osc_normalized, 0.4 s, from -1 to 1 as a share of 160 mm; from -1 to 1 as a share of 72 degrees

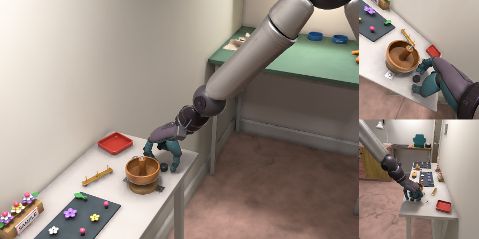R 615 -95 18, 0 0 -100, 94 -34 0, 40, tips 15 21 124, 24 76 125, 6 76 125, -10 40 64, -21 39 59. Camera 507 717 640, 7 -86 -51, -100 -8 0

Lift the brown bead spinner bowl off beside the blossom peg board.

[-0.002, 0.005, 0.082, 0.000, 0.000, 0.000, 0.35, -0.004, -0.038, 0.010, -0.001, -0.008, 0.005, 0.001, -0.014, 0.004, 0.000, 0.002, -0.001, -0.002, 0.000, 0.007]
